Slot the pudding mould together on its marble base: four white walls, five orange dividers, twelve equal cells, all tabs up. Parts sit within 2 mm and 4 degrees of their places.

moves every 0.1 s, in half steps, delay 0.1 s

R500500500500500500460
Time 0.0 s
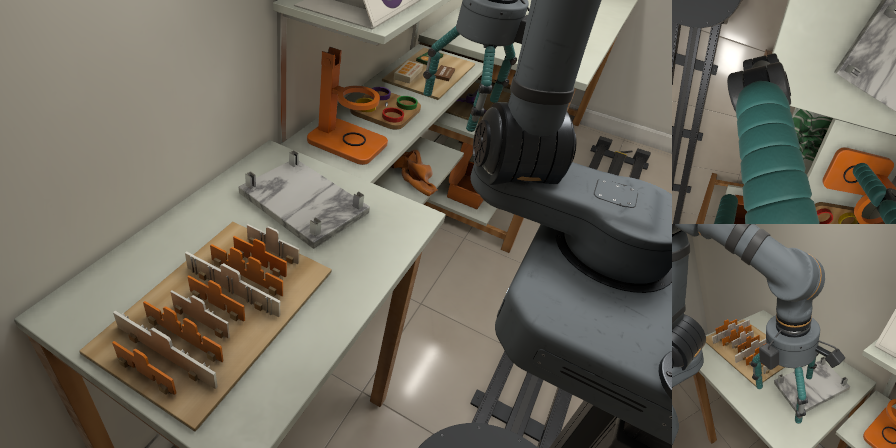C542 R566611460497600503413499452128e568517403

R489502491500498500460
R473506478500496500460
R451512462500484500460
R430518446500466500460
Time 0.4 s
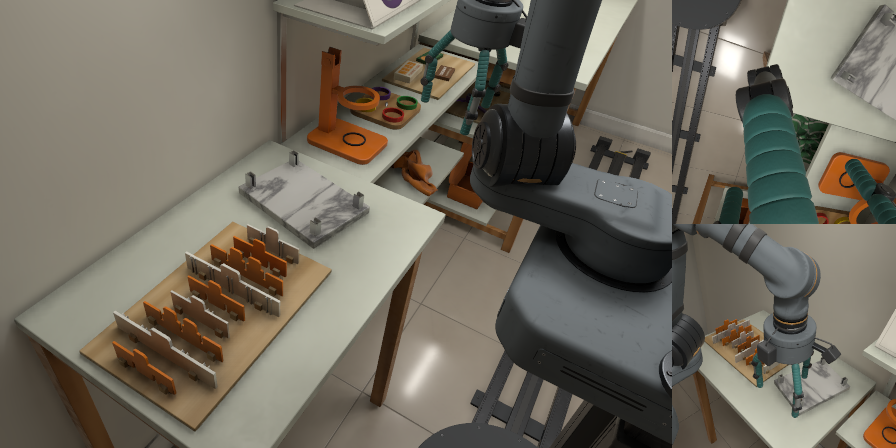C542 R562612457497600503414499449111e567517402

R419520437500454500460
R416520435500448500460
R417520436498444499460
R418522434498442499460
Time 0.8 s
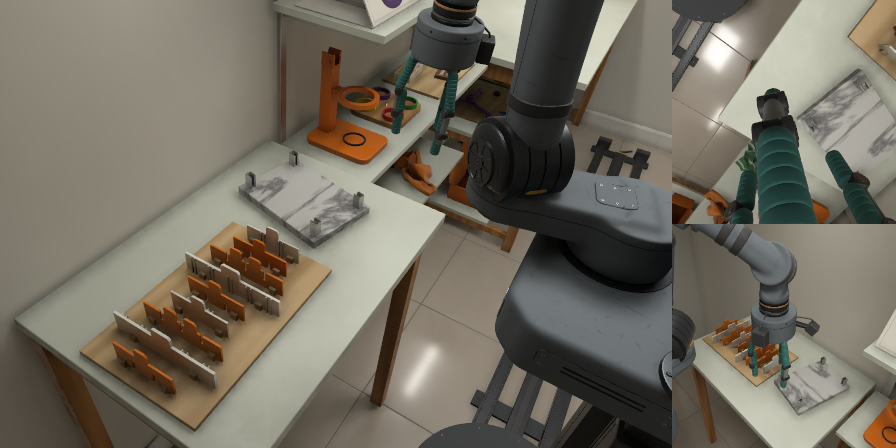C542 R545617444497600502437500422075e563516393

R417522436500444500460
R416520435499444502466
R417520433499444502500
R417520436499444502500
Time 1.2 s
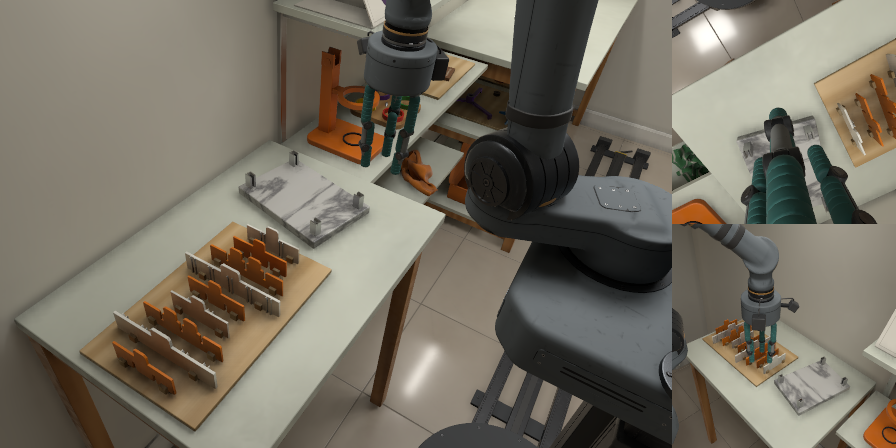C542 R526622430498600500476500403039e557517389

R417522436499444502500
R416522438499444502500
R417520436499444502500
R415520437501444503500
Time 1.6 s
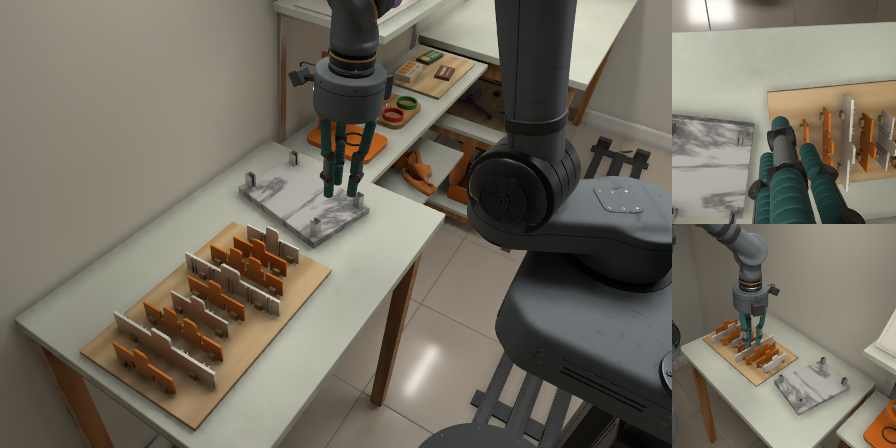C542 R508626416499600499519499402028e548519387

R415520437501444503500
R417520436499444502500
R416522438499444502500
R416522438501444503500
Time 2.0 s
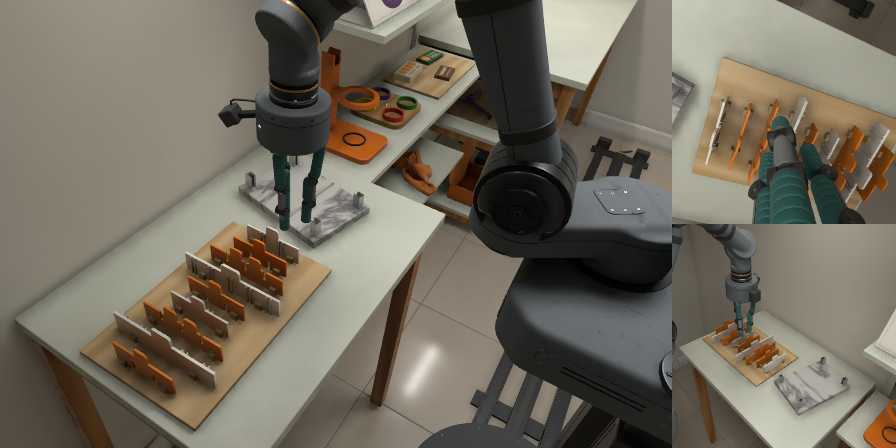C542 R490631402500600499558499419028e536522384

R416520438501444503500
R415520437499444502500
R414522438499444502500
R415522439501444503500
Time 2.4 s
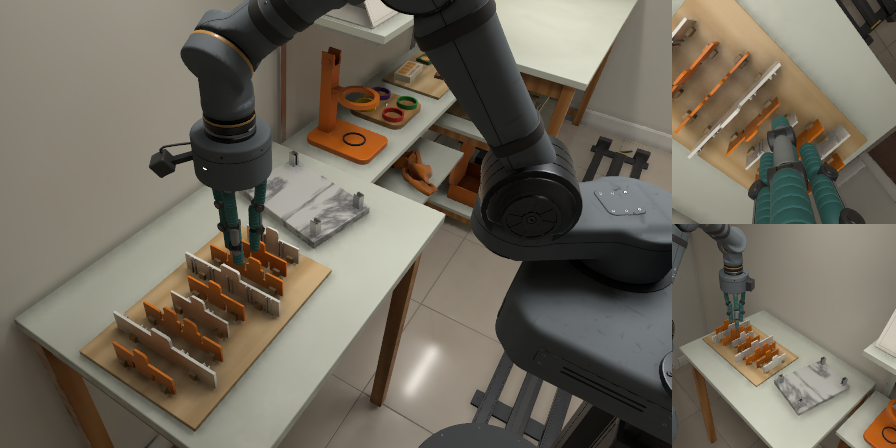C542 R472636387501600499587499450028e522530379

R416520438500444504500
R415520437498446503500
R419522444499456502500
R427526451499472502500
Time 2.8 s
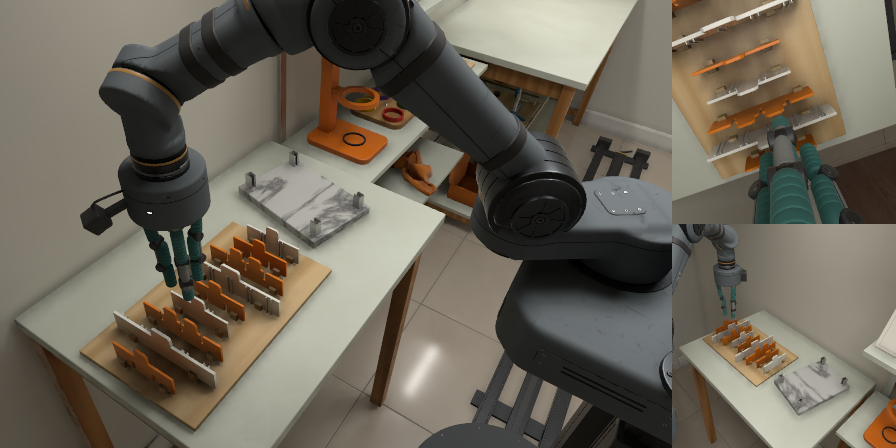C542 R454640373501600500599499489028e508541373

R449528465498486503500
R472530485
R489522498
hold
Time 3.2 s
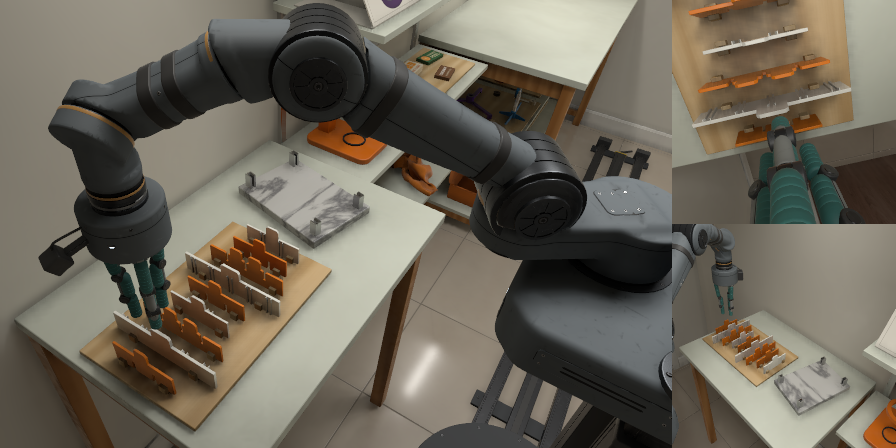C542 R445647367501600500600499499028e500553368

hold
hold
R499500502
hold
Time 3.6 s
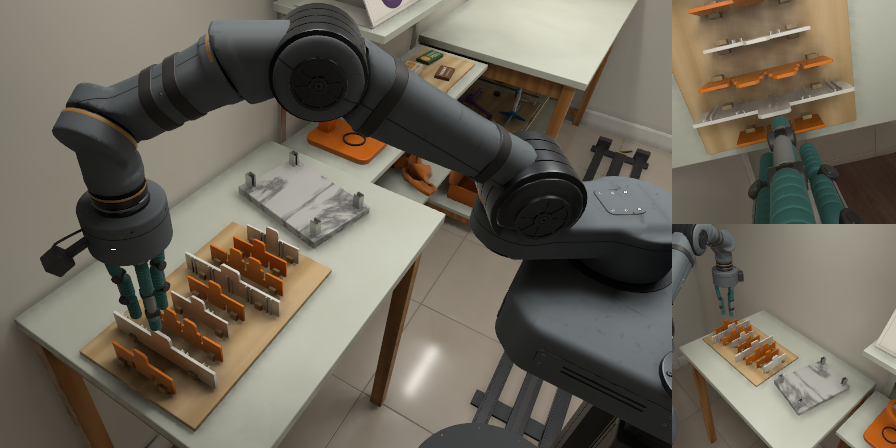C542 R445647367500600499600500499028e500553369

hold
R499512502502500501500
R498530506
R497544508
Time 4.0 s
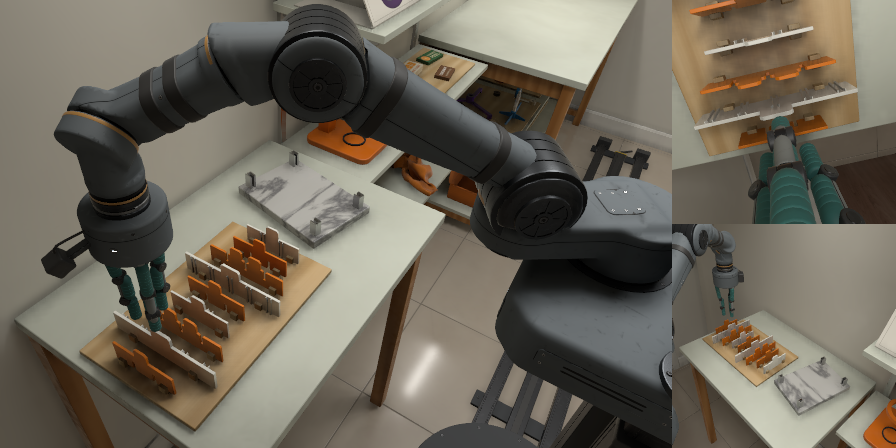C542 R444649367500600500600500499028e500553369

R498550511
R497546508
R500540504
R500534500
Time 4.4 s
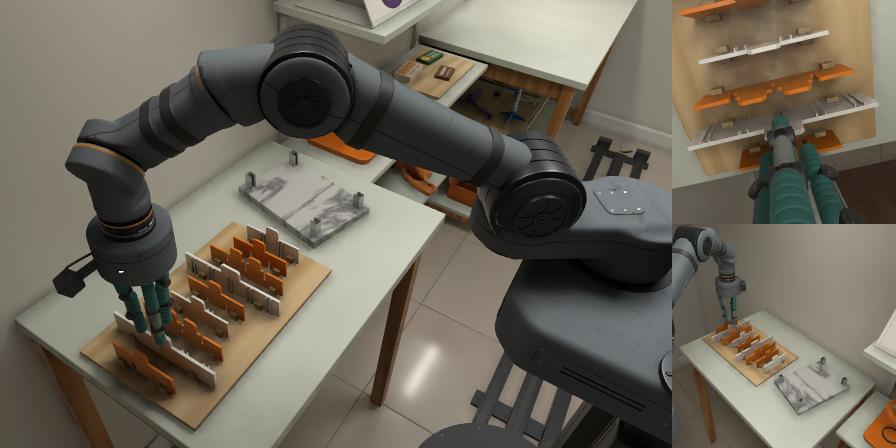C542 R444658369500600500600500499028e497559369

R500528500
R500520500
hold
hold
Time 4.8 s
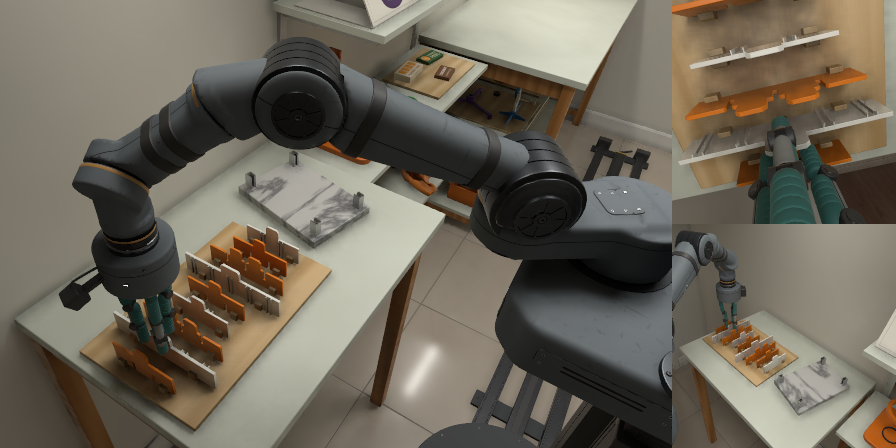C542 R444665369500600500600500499028e496562369

R500500500500500500472
R500500500
hold
hold
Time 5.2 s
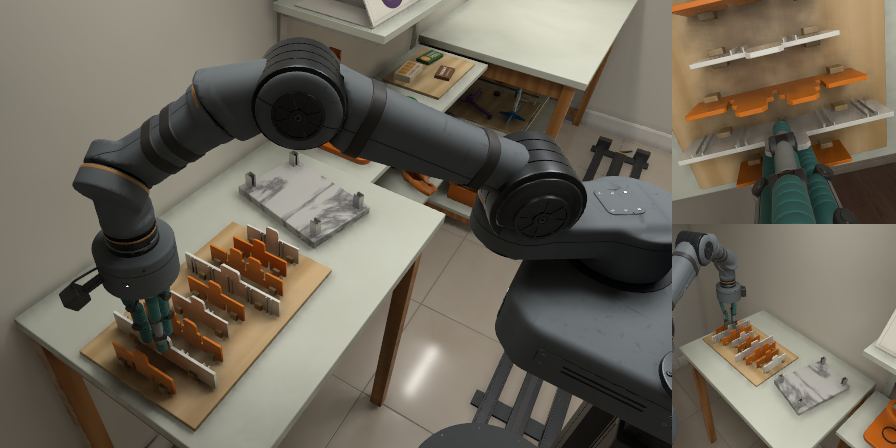C542 R444665369500600500600500499015e496562369

hold
hold
hold
hold
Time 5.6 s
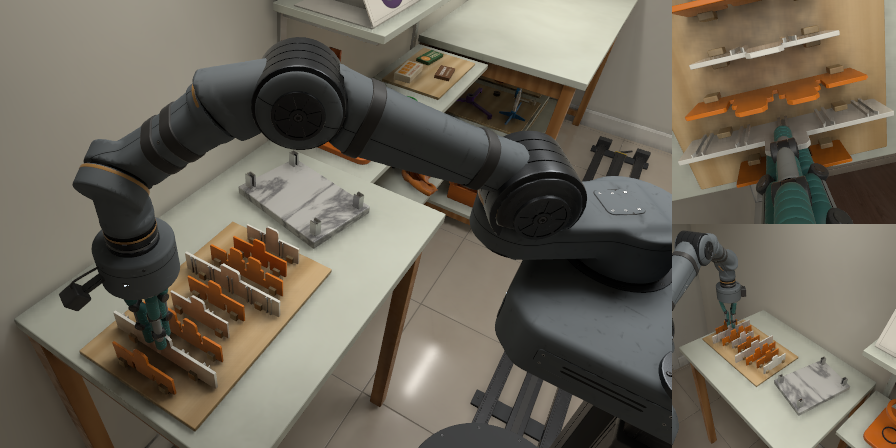C542 R444665369500600500600500499010e496562369

hold
hold
R500480500
R500456500
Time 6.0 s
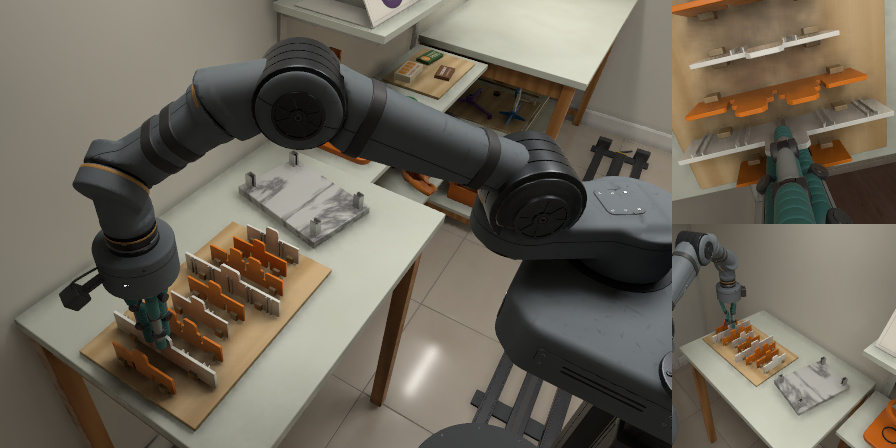C542 R444665369500600500600500499010e496562369

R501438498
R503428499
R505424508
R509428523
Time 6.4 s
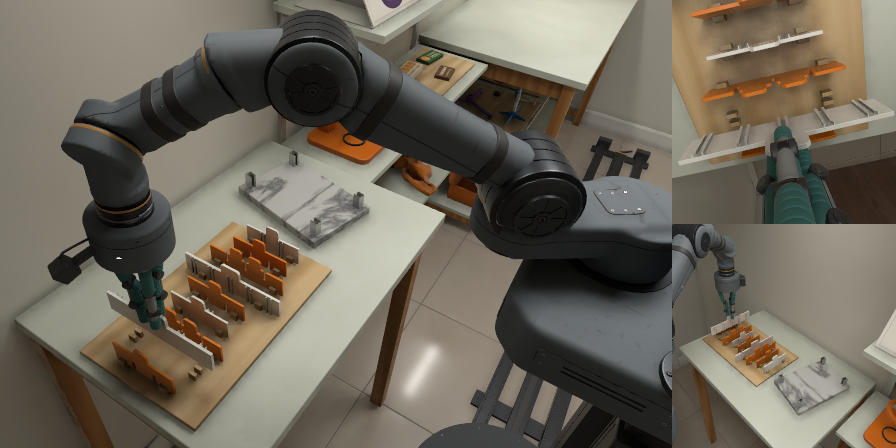C542 R444650369499600500600501499010e499555370

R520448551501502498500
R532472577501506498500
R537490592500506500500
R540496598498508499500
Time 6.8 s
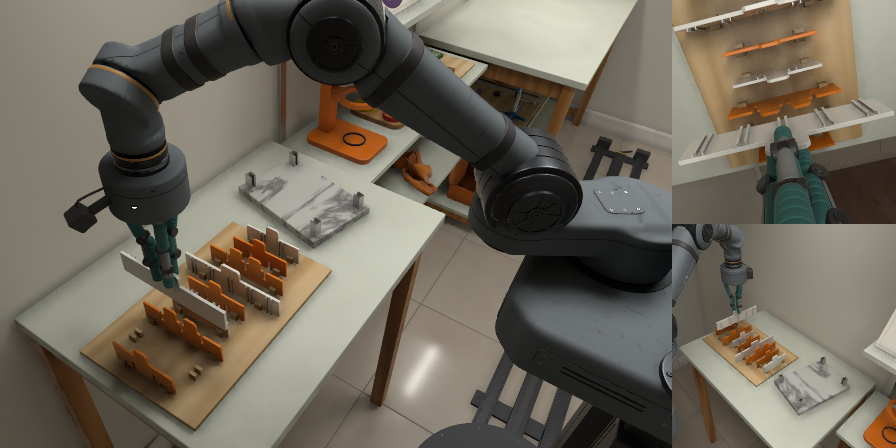C542 R448641379499600501600501497010e504547375

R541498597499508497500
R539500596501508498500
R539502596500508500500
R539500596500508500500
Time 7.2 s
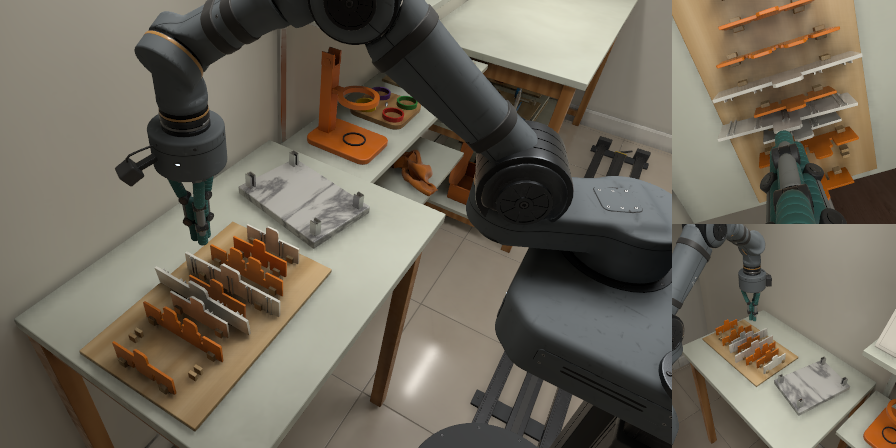C542 R458640403499600500600501490002e509541388

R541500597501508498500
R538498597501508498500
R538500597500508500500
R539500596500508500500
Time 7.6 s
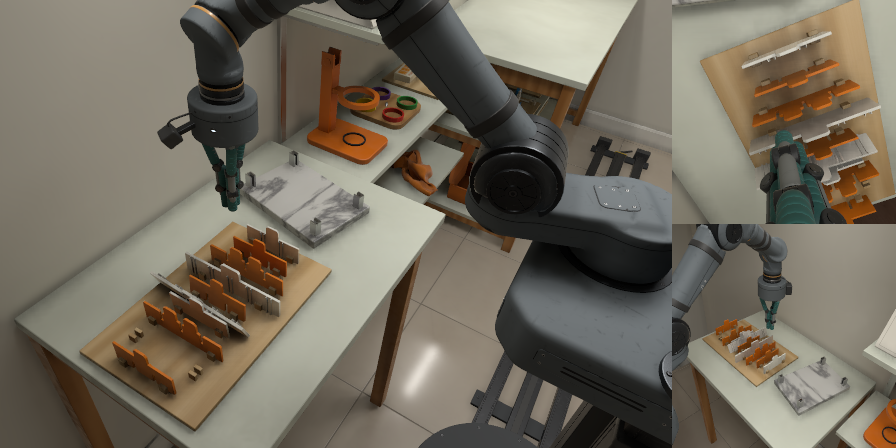C542 R466640421500600500599500485002e514539401

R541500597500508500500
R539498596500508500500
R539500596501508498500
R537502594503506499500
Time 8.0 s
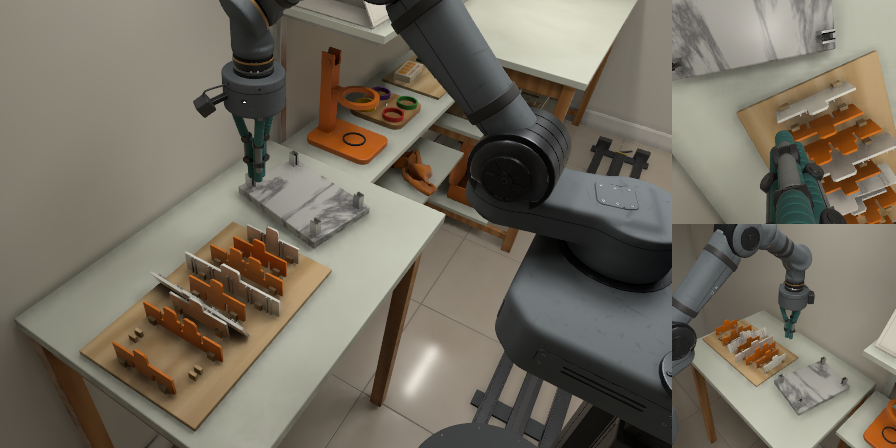C542 R475640445500600500598500478002e519540414

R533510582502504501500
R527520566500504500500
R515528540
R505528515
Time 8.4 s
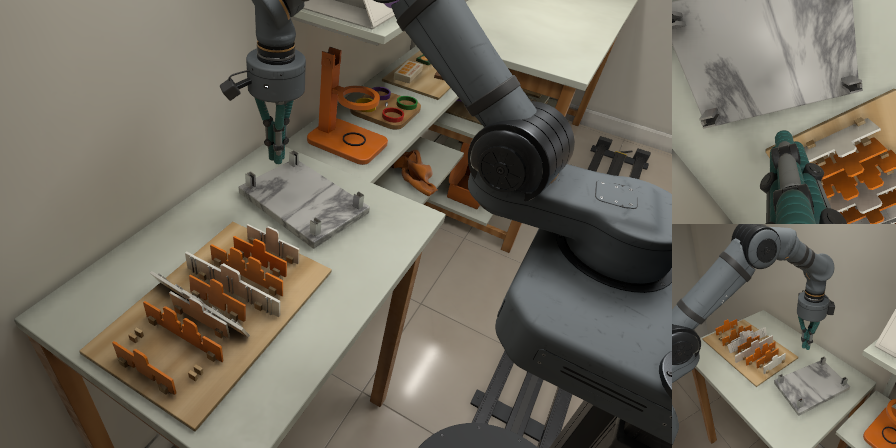C542 R482643462500600500597500475002e522543426

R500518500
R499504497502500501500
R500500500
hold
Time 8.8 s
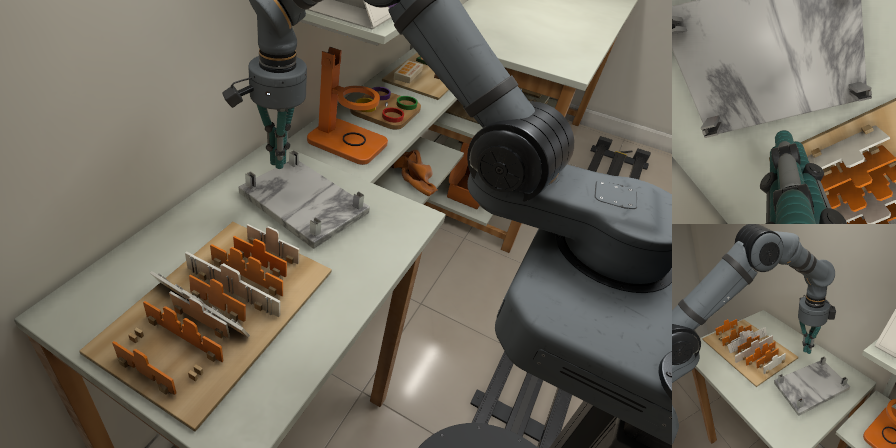C542 R482646462500600501597500475002e522545428

hold
hold
R493498481500488500526
R483500463500472500500
R478500453500450500500
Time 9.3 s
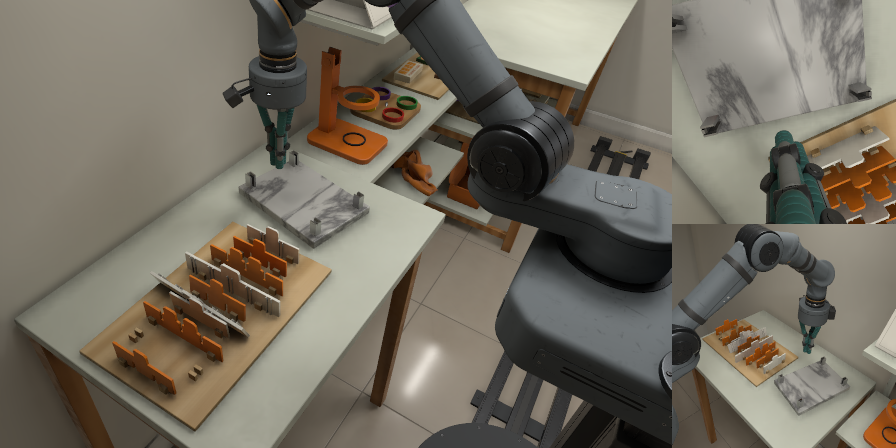C542 R482646462500600501597500476002e522545427

R477500450500432500500
R479500451500424500500
R479500451500422500500
R478500448498422499500
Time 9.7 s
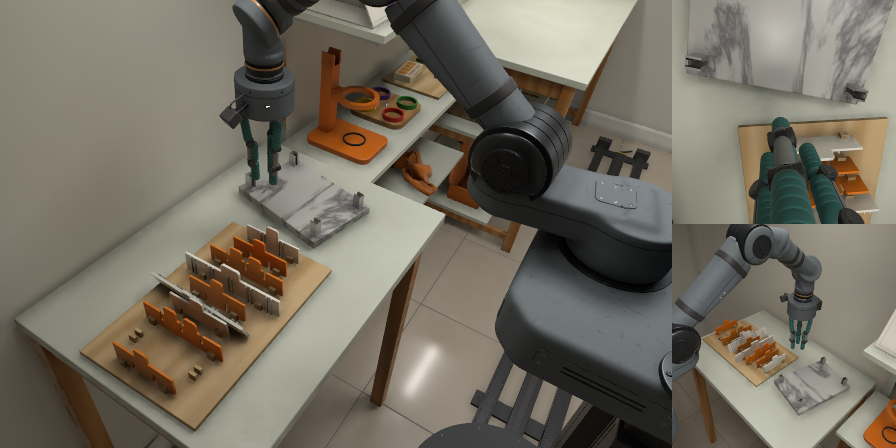C542 R478646452500600501598500517026e519543421

R478500448498424499500
R477500450498424499500
R479500451497422501500
R479500451499422502500
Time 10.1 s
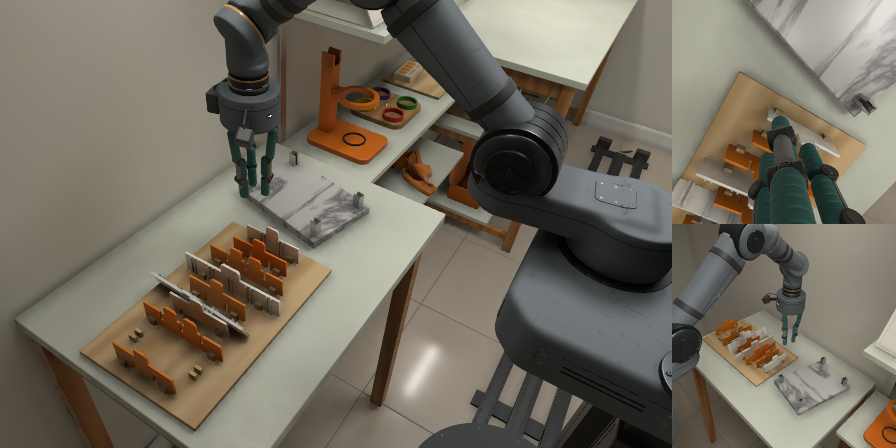C542 R472646439500600501567499574028e516542415

R479500451500424500500
R477500450500422500500
R477500450500422500500
R477500450498424499500
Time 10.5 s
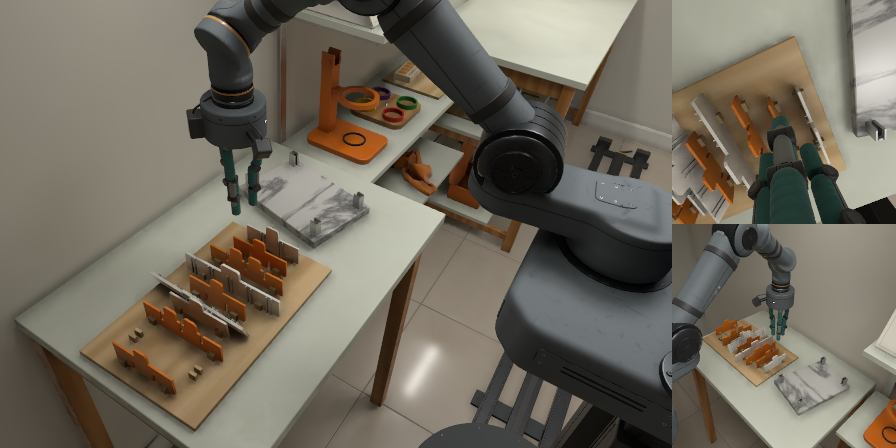C542 R467646429500600501514499599028e514542410

R477500450498422499500
R479502451500422500500
R479502451499424502500
R477500450499424502500
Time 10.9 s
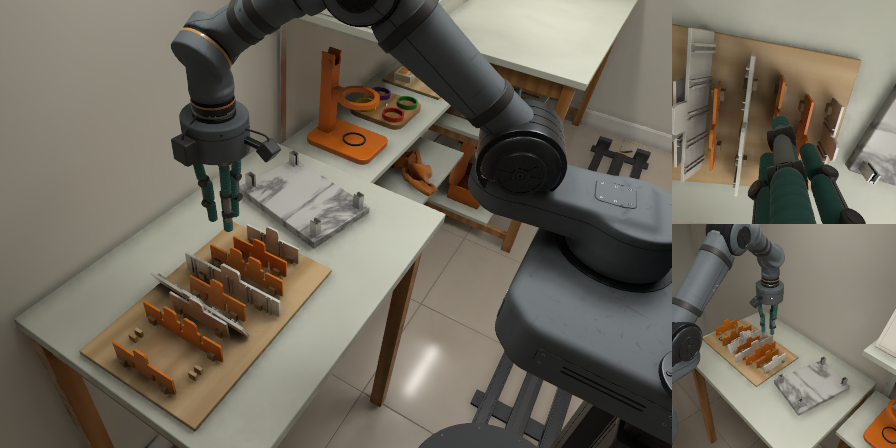C542 R462646418500600501456499590028e511543404

R477498450500422500500
R479500451500422500500
R477500450498422499500
R478502448498424499500
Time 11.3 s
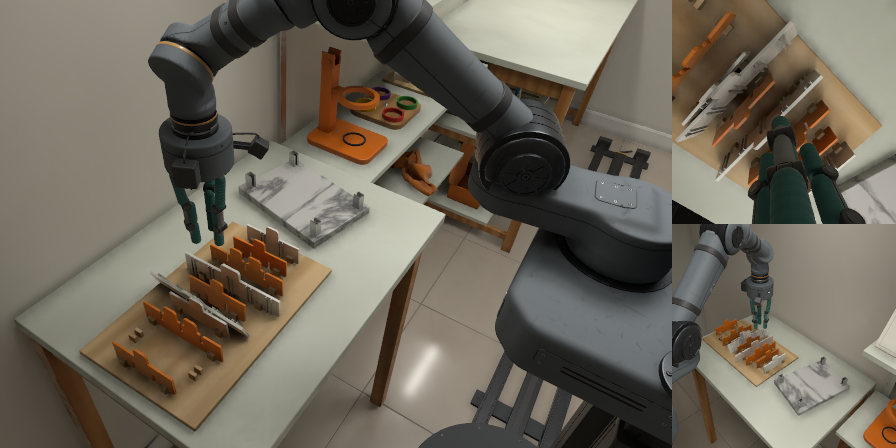C542 R457646407500600501413499550028e509545398

R476506447499430502500
R479522454499454502500
R484538466500480500500
R492542483500494500500
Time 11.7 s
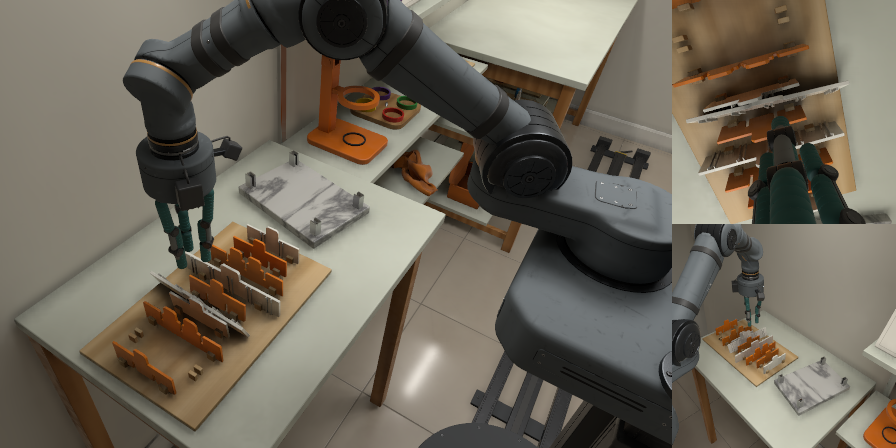C542 R453648396500600500400500504028e505549393

R498534496
R502518501
hold
hold
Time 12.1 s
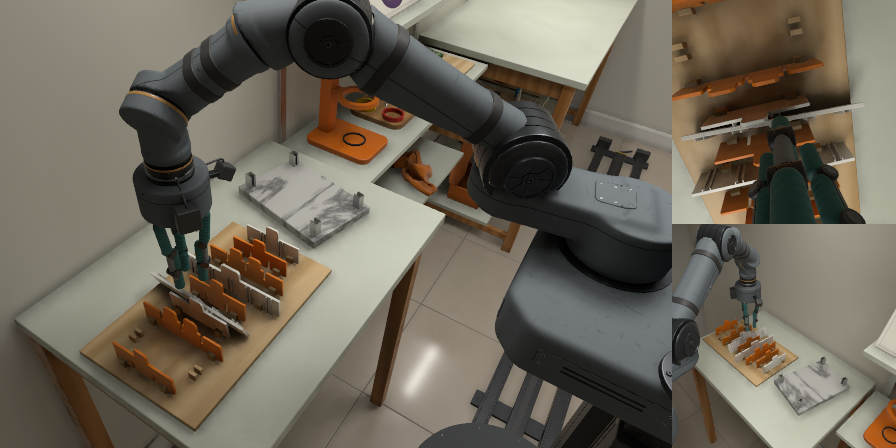C542 R452656394500600500400500501028e503553391

hold
hold
R499510497500504500500
R500522493501508503500
R500528493501508503500
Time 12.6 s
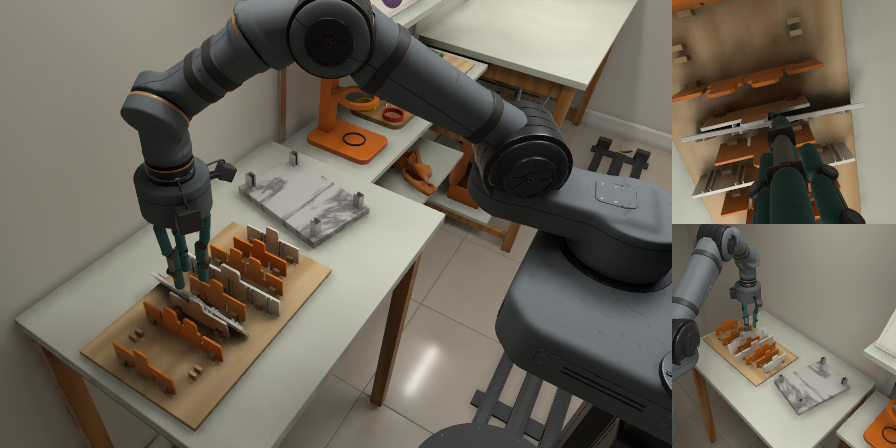C542 R452656394500600500400500502028e502553391

R502526497
R500522500
R502520501
R502516504
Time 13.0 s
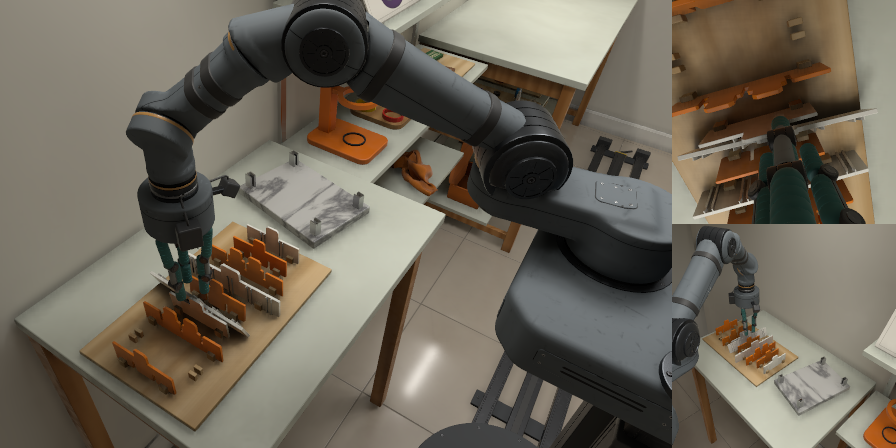C542 R452661392499600500400499506028e501555390

R505510508
R505504510
R507502511
hold
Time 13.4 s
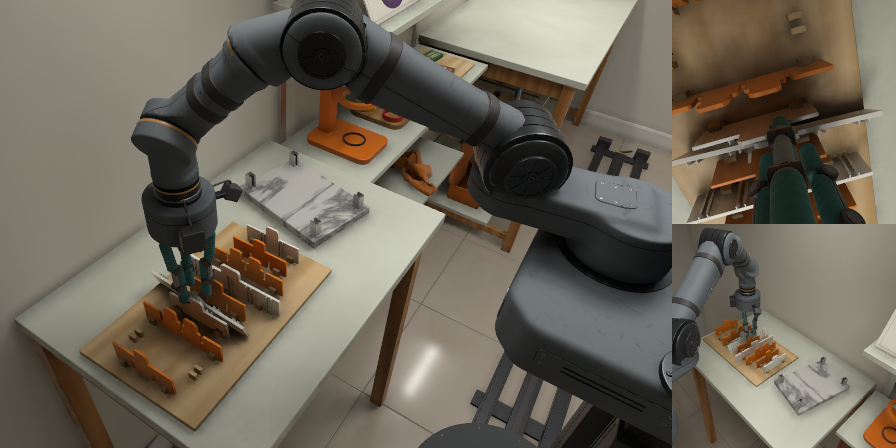C542 R452664394499600500400499506028e501556392

hold
hold
R500500500500500500472
hold
